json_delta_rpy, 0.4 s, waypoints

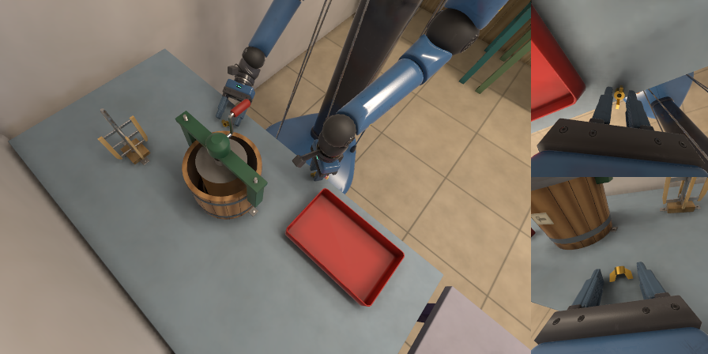R 412 -178 20, 86 30 -42, 33 -94 0, 60. L 363 169 28, 0 0 -100, -57 -82 0, 26. Base. Camera 748 263 739, -33 -25 -91, -68 73 5

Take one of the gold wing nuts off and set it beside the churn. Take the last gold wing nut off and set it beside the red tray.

{"right": {"position": {"x": 0.2, "y": -0.1, "z": 0.3}, "grip": 0.21}, "left": {"position": {"x": -0.1, "y": 0.0, "z": 0.3}, "rotation": {"roll": 0.0, "pitch": 0.0, "yaw": 0.1}}, "base": {"forward": 0.0, "left": -0.1, "turn_left": 0.0}}
